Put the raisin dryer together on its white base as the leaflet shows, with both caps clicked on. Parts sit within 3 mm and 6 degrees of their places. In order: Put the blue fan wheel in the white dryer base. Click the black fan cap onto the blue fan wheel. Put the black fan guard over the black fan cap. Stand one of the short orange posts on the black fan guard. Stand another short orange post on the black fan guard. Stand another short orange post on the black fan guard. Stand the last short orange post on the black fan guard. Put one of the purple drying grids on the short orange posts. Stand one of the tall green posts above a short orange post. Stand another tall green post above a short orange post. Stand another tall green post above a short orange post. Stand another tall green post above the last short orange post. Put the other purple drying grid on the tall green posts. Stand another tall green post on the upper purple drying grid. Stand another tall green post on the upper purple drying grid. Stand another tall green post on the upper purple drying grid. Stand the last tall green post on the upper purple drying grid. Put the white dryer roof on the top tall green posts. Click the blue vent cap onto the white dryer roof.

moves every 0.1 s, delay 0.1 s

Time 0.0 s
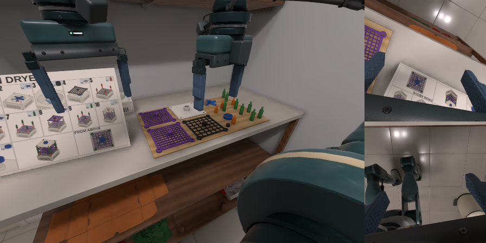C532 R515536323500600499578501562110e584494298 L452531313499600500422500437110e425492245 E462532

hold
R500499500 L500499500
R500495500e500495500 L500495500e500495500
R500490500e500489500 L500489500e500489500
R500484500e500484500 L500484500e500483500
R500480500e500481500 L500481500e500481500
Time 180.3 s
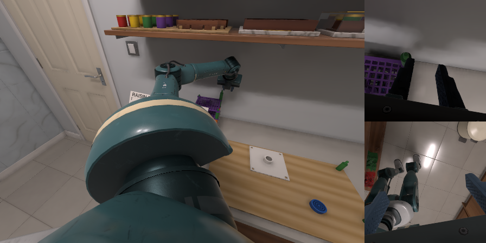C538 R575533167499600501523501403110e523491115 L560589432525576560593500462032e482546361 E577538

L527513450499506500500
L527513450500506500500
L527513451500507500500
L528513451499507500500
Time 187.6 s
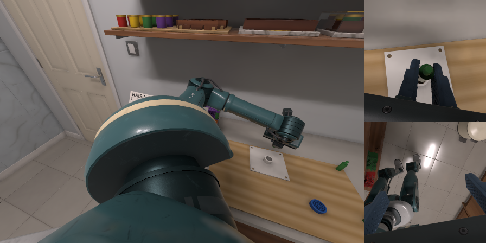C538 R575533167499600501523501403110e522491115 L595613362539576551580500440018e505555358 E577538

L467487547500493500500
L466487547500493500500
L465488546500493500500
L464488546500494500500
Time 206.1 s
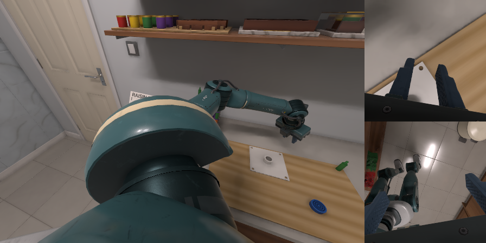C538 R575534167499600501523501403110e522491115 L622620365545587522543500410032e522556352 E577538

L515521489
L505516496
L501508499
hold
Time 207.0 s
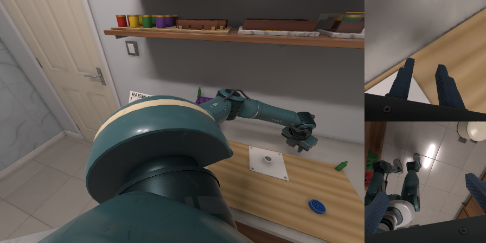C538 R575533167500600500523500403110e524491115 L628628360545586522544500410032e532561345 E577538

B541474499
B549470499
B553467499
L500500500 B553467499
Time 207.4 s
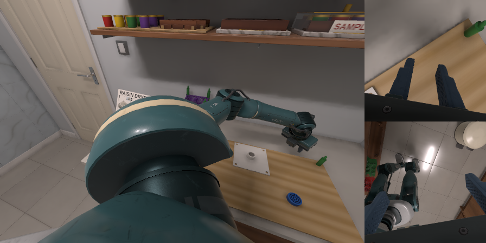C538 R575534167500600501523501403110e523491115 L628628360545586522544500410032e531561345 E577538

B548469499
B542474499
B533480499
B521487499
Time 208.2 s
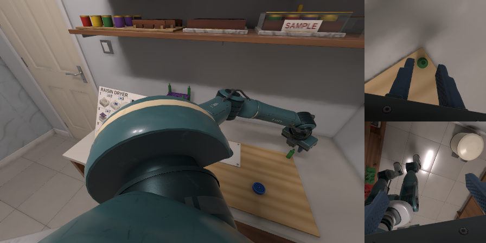C538 R575533167499600501523501403110e523491115 L628628360545586522544500410032e531561345 E577538

hold
hold
hold
hold
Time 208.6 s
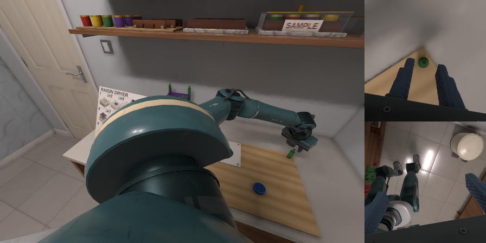C538 R575534167499600501523501403110e523491115 L628628360545587522544500410032e531561346 E577538

L503509502
L507519504
L508527505
L507527505
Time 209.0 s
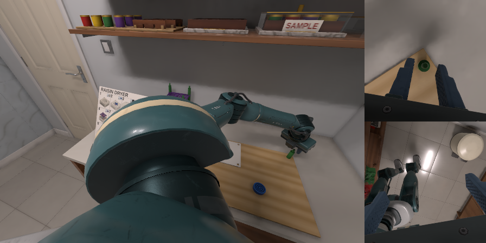C538 R575534167499600501523501403110e523491115 L629633362545587522544500410032e533563344 E577538

L503524503
L501517501
L500510500
hold
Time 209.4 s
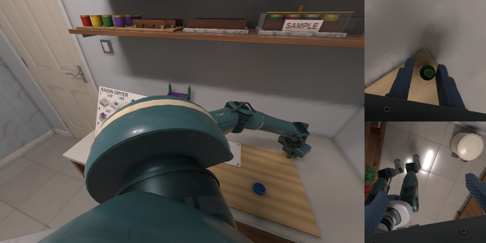C538 R575534167499600501523501403110e522491115 L630642363545587522544500410032e536568338 E577538

hold
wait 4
L499500500
hold
hold
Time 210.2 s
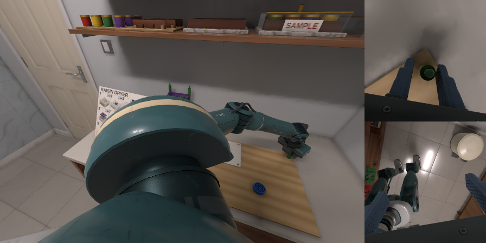C538 R575534167499600501523501403110e523491115 L630642363545587522544500410032e536569338 E577538

hold
L500500500500500500468
hold
hold
hold
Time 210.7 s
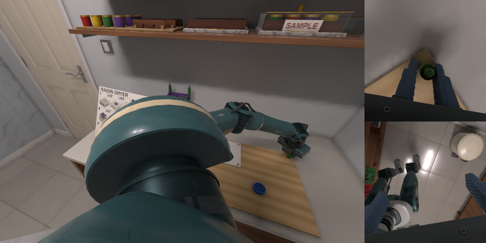C538 R575534167499600501523501403110e523491115 L630642363545587522544500410018e536569338 E577538

hold
hold
L499495500
L498485501
L488478506500499500500
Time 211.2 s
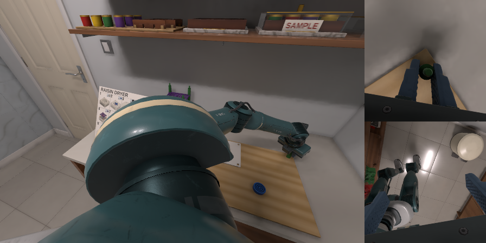C538 R575534167499600501523501403110e522491115 L630641362545587522544500410018e536568339 E577538

L471477512500498500500
L456480517500498500500
L451480519499498500500
L449479520499498500500
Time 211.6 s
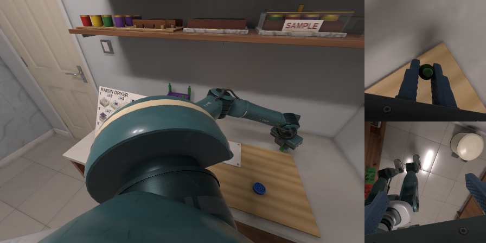C538 R575534167499600501523501403110e523491115 L617632368545586524546500411018e524562349 E577538

L449478520499497500500
L449479520500497501500
L448480520500498501500
L448479520500498500500
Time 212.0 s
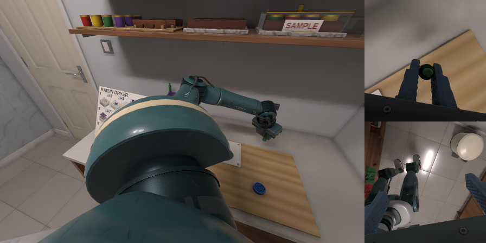C538 R575534167499600501523501403110e522491115 L593622376544586525550500413018e497554360 E577538

L449479520499498500500
L450479520499497500500
L449479520
L449479520500498501500
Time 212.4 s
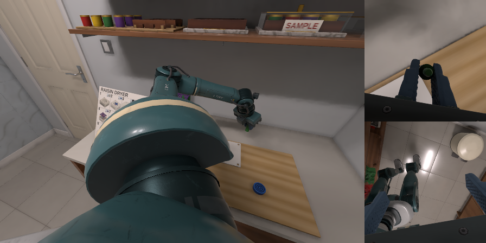C538 R575534167499600501523501403110e522491115 L572613384543586526553500415018e476546360 E577538

L449479520500497501500
L450480519500497500500e456486488
L449480520500498500500e457488485
L449479520500498500500e460490483
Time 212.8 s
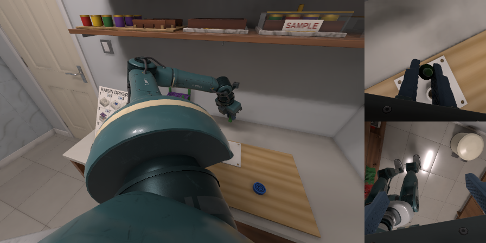C538 R575534167499600501523501403110e522491115 L550604392542586528556500417018e458540355 E577538

L449479520500498500500
L450480520500497500500
L450480521
L448481521500498500500
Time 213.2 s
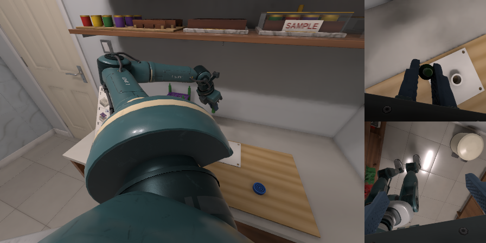C538 R575534167499600501523501403110e522491115 L529596400541586530559500419018e443536347 E577538

L448484522500497500500e474498480
L448486523e478503482
L448490524500498500500
L448493525500498501500
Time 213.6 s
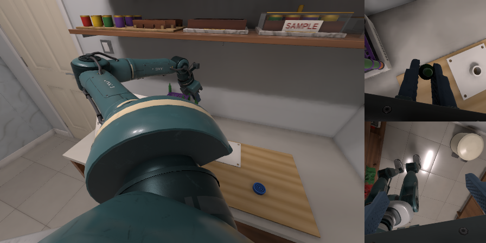C538 R575534167499600501523501403110e523491115 L510590408540586531561500421018e435535340 E577538

L448496526500498501500
L448499527500498500500
L448502527500498500500e495512496
L449505528500498500500
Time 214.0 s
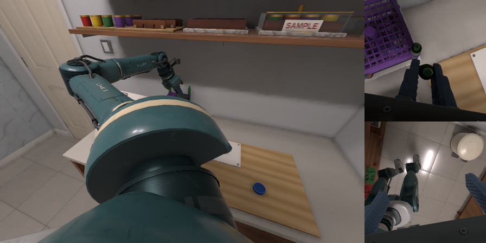C538 R575534167499600501523501403110e523491115 L485589420539587531563499423018e430538336 E577538

L450507529501498500500
L452509528501498501500
L454509526501498501500
L464513521
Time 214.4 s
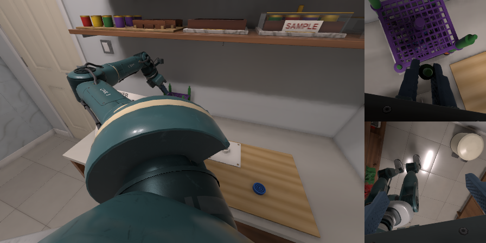C538 R575534167499600501523501403110e523492115 L465593431538586533565500424018e433543339 E577538

L479517513500499500500
L491516506
hold
L499502500
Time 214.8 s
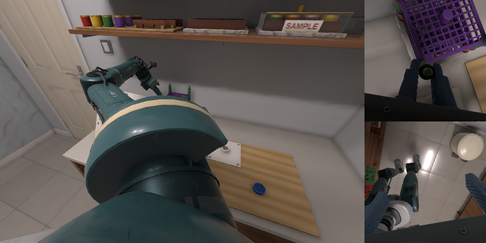C538 R575534167499600501523501403110e523491115 L459598434538586533566500425018e436546341 E577538

hold
hold
L504500502
L507501504
L509501505
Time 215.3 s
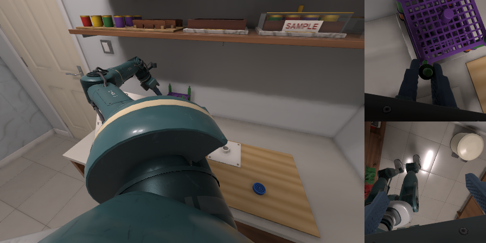C538 R575534167499600501523501403110e523491115 L460598435538586533566500425018e437546342 E577538

L507502504
L504505502
L501509501
L500510500
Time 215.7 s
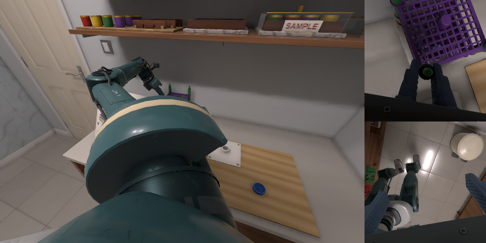C538 R575534167499600501523501403110e523491115 L462600436538587533566500425018e438547343 E577538

L500510500
L500510500
L500509500
hold
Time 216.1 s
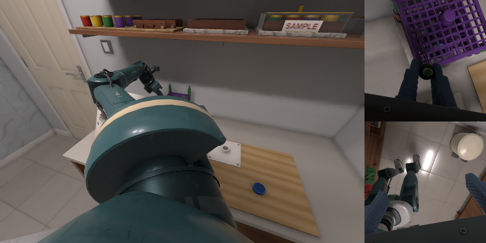C538 R575534167499600501523501403110e523491115 L462604436538586533566500425018e438548344 E577538

L500502500
hold
hold
L500502500500500500514
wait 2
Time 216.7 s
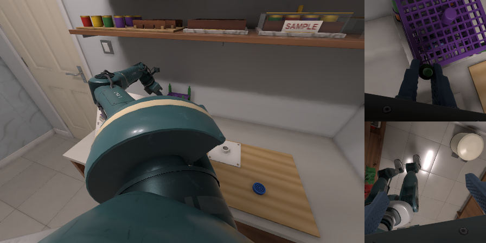C538 R575534167499600501523501403110e523491115 L462605436538586533566500425018e438548344 E577538

hold
hold
hold
hold
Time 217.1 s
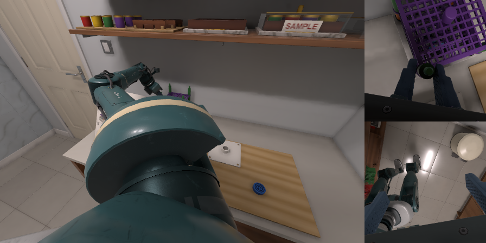C538 R575534167499600501523501403110e523491115 L462605436538586533566500425032e438549343 E577538

hold
L500495500
L500486500e498497498
L501475499e497494499
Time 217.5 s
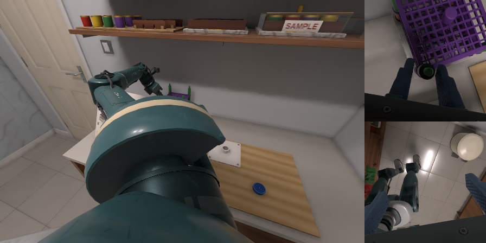C538 R575534167499600501523501403110e523491115 L462604436538586533566500425032e438548343 E577538

L503465498500499500500
L510467492500497500519
L523477481501494499500
L534489473501491498500
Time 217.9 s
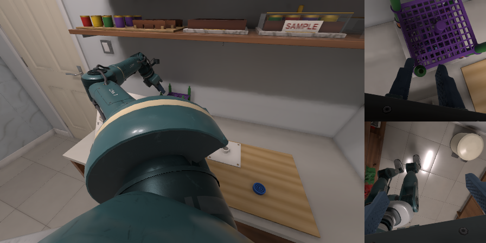C538 R575534167499600501523501403110e523491115 L464592435537586534567500426032e436544342 E577538

L540499468501490498500
L541505467501490498500
L541508467501489498500e492484488
L541509467501489498500e498483494
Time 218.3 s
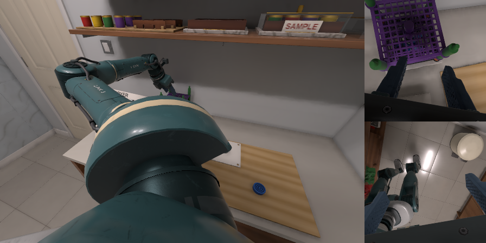C538 R575534167499600500523501403110e523492115 L481591421533585542578500437051e428535332 E577538

L541510467501489498500e503482499
L540512467501490499500e506486504
L540515467502490499500e509494509
L539518468502489498500e511502513
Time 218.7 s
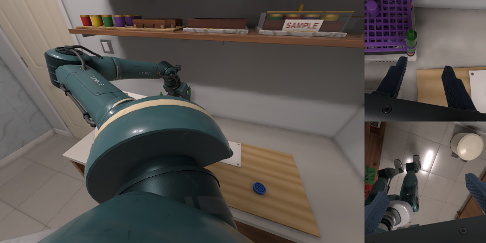C538 R575534167499600501523501403110e523491115 L498595408528583549586501450051e430529334 E577538

L537520470501489498500e515509518
L537522470501490499500e519515522
L536523471502490499500
L536526471502490499500
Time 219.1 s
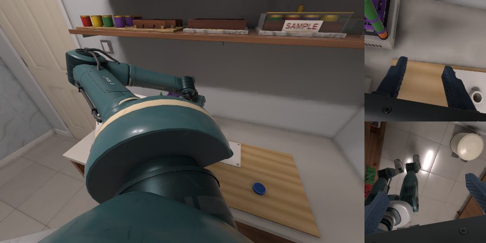C538 R575534167499600501523501403110e523491115 L514604395522581554593500463051e438534342 E577538

L535527472502490499500
L533529472502491500500
L532530473502491500500
L533531472501491500500
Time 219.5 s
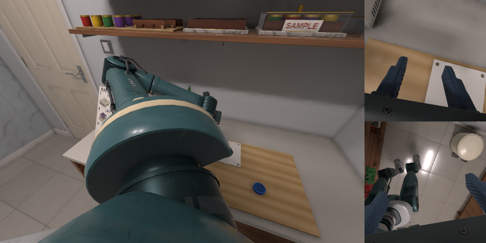C538 R575534167499600501523501403110e522491115 L527613385516579559597500474051e450539351 E577538

L533532472501491500500
L531531473502491500500
L530528475502492499500
L525523479501493499500
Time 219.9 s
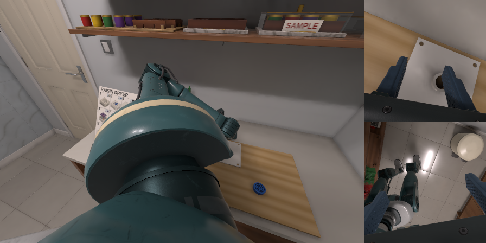C538 R575534167499600501523501403110e522491115 L541626374508578563599500487051e475547360 E577538

L518518484500495500500
L511511490500497500500
hold
hold
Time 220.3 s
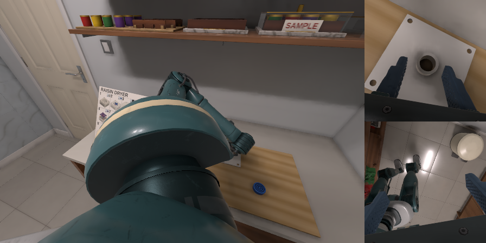C538 R575534167499600501523501403110e522491115 L550634367504577564600500495051e491553360 E577538

hold
L501506505
L502512511
L502516513500501501500
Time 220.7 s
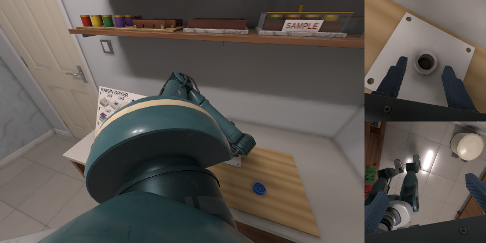C538 R575534167499600501523501403110e523491115 L550635367504577564600500495051e491554360 E577538

L501516511
L501515507
L500513502
L500508500
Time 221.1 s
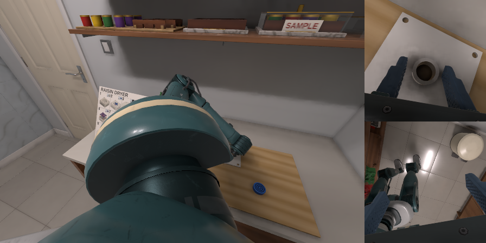C538 R575534167499600501523501403110e523491115 L550642372504577564600501494051e493556360 E577538

hold
hold
hold
L500500500500500500460
L500500500500500500460
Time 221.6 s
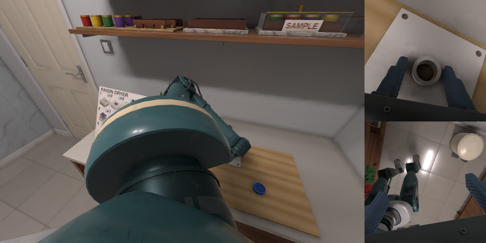C538 R575534167499600501523501403110e523491115 L550644372504577564600500494051e493556360 E577538

L500500500500500500460
L500500500500500500460
L500500500500500500490
L500500500500500500490
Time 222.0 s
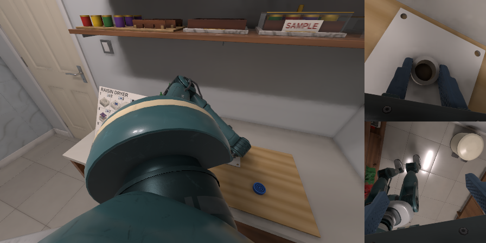C538 R575534167499600501523501403110e523491115 L550644372504577564600500494036e493556360 E577538

L500495500500500500490
L500486500
L499474502
L496464506
L491460514
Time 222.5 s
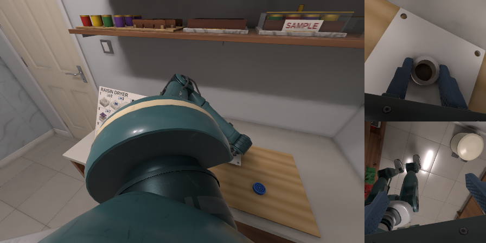C538 R575534167499600501523501403110e522491115 L550638372504577564600500494036e490554360 E577538

L484462524
L479465532
L478466535
L477465536
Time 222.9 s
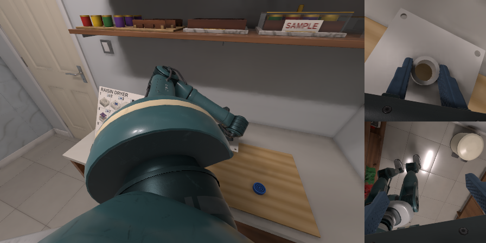C538 R575534167499600501523501403110e523491115 L543621383504577564600501494036e472546359 E577538

L477466536e463491492
L477467535e466494491
L477467535e470498490
L477466536e473497489
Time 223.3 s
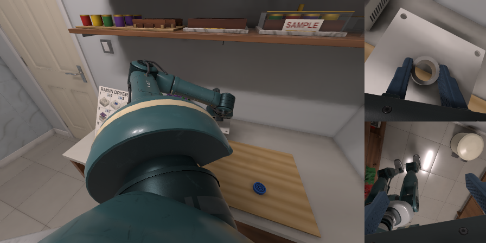C538 R575533167499600501523501403110e522491115 L533607397504577564600500494036e458543355 E577538

L477466536
L476466536501499499500
L475467535
L472470535
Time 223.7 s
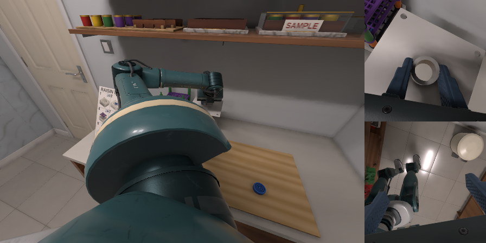C538 R575534167499600501523501403110e522491115 L524595410503577564600500494036e452542352 E577538

L468474534
L463480533
L459485531e485503491
L456491528
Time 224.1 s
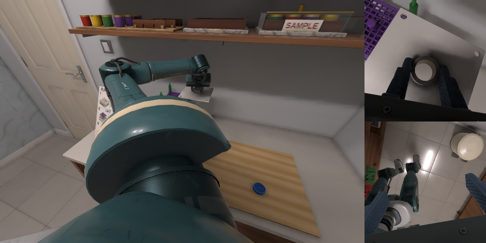C538 R575534167499600501523501403110e522491115 L508583426503577564600500495036e444541348 E577538

L453496525
L453501522
L456505520501499500500
L467509515
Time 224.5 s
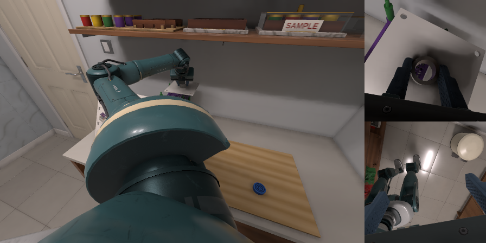C538 R575534167499600501523501403110e523491115 L489583436503577564600500495036e438542343 E577538

L481514508
L493513503
L498508500
hold
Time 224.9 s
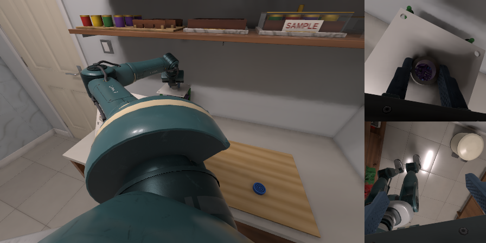C538 R575534167499600501523501403110e523491115 L482588439503576565600500496036e437542343 E577538

hold
hold
L501499506
L502500512
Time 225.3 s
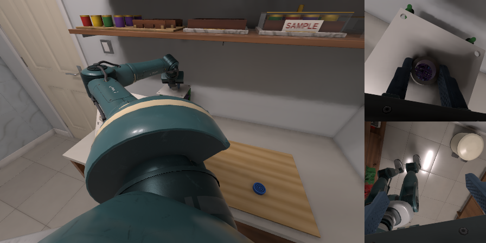C538 R575534167499600501523501403110e523491115 L482588440503576564600500496036e438542343 E577538

L503501516e512505510
L503501516
L502500514
L502500511
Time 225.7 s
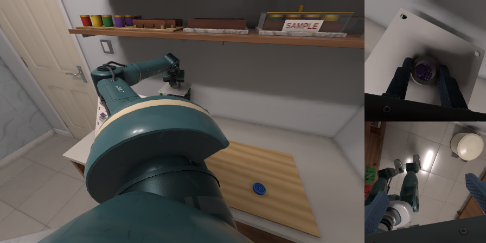C538 R575534167499600501523501403110e523491115 L483588446503577564600500495036e443543347 E577538

L501505507
L501509503
L499512500
L500512499
